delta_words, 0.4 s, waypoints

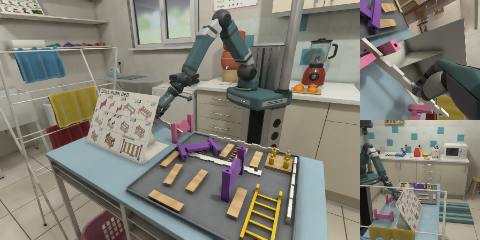R -131 342 921, -42 88 20, -60 -11 -79, 0, tips 15 36 124, 17 54 126, 6 44 66. Base. Camera 462, -2 37 93, 100 4 0

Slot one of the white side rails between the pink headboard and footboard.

R left 10 down 26 away 6 cw 1t502509497i502490496m500500500 B500500500
